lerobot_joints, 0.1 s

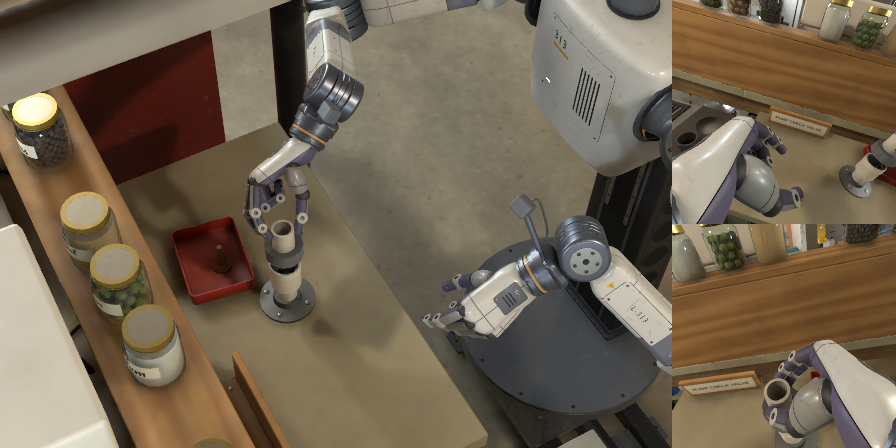R joints 68 30 -60 103 39 -67 101, 650 -10 188, 25 68 -69, 94 -34 1, 28, tips 15 22 124, 24 66 125, 7 66 126, -10 43 56, -22 42 51. L joints 25 51 -8 136 46 -81 91, 509 217 192, 36 -64 -67, -87 -50 1, 30, tips 15 -16 124, 15 -78 125, 6 -44 74, -10 -40 66, -22 -39 59. Torso joints 618. Camera 1039 916 1547, -28 -53 -80, -88 47 -1
{"right_j1.pos": 68.5, "right_j2.pos": 30.0, "right_j3.pos": -59.8, "right_j4.pos": 102.8, "right_j5.pos": 38.5, "right_j6.pos": -67.3, "right_j7.pos": 101.1, "right_grip.pos": 30, "right_thumb_x.pos": 14.9, "right_thumb_y.pos": 22.2, "right_thumb_z.pos": 124.3, "right_index_x.pos": 23.9, "right_index_y.pos": 65.8, "right_index_z.pos": 125.1, "right_middle_x.pos": 6.6, "right_middle_y.pos": 65.6, "right_middle_z.pos": 125.8, "right_ring_x.pos": -10.0, "right_ring_y.pos": 42.6, "right_ring_z.pos": 55.9, "right_little_x.pos": -21.6, "right_little_y.pos": 41.6, "right_little_z.pos": 50.9, "left_j1.pos": 25.4, "left_j2.pos": 51.0, "left_j3.pos": -7.7, "left_j4.pos": 136.4, "left_j5.pos": 46.0, "left_j6.pos": -81.3, "left_j7.pos": 91.0, "left_grip.pos": 31, "left_thumb_x.pos": 14.9, "left_thumb_y.pos": -15.9, "left_thumb_z.pos": 124.4, "left_index_x.pos": 14.9, "left_index_y.pos": -78.3, "left_index_z.pos": 125.4, "left_middle_x.pos": 6.3, "left_middle_y.pos": -43.8, "left_middle_z.pos": 74.4, "left_ring_x.pos": -10.1, "left_ring_y.pos": -40.2, "left_ring_z.pos": 65.9, "left_little_x.pos": -21.8, "left_little_y.pos": -39.2, "left_little_z.pos": 59.2, "t1.pos": 617.8}

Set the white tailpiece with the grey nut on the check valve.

{"right_j1.pos": 67.5, "right_j2.pos": 30.0, "right_j3.pos": -60.3, "right_j4.pos": 102.8, "right_j5.pos": 37.3, "right_j6.pos": -66.8, "right_j7.pos": 101.1, "right_grip.pos": 14, "right_thumb_x.pos": 15.9, "right_thumb_y.pos": 35.4, "right_thumb_z.pos": 121.8, "right_index_x.pos": 23.5, "right_index_y.pos": 60.3, "right_index_z.pos": 124.2, "right_middle_x.pos": 6.3, "right_middle_y.pos": 58.5, "right_middle_z.pos": 123.5, "right_ring_x.pos": -10.2, "right_ring_y.pos": 42.9, "right_ring_z.pos": 55.6, "right_little_x.pos": -21.2, "right_little_y.pos": 41.6, "right_little_z.pos": 50.9, "left_j1.pos": 25.4, "left_j2.pos": 51.0, "left_j3.pos": -7.7, "left_j4.pos": 136.4, "left_j5.pos": 46.0, "left_j6.pos": -81.3, "left_j7.pos": 91.1, "left_grip.pos": 32, "left_thumb_x.pos": 14.9, "left_thumb_y.pos": -15.4, "left_thumb_z.pos": 124.4, "left_index_x.pos": 14.8, "left_index_y.pos": -79.0, "left_index_z.pos": 124.9, "left_middle_x.pos": 6.3, "left_middle_y.pos": -43.9, "left_middle_z.pos": 73.7, "left_ring_x.pos": -10.2, "left_ring_y.pos": -40.2, "left_ring_z.pos": 65.7, "left_little_x.pos": -21.5, "left_little_y.pos": -39.1, "left_little_z.pos": 59.3, "t1.pos": 617.9}
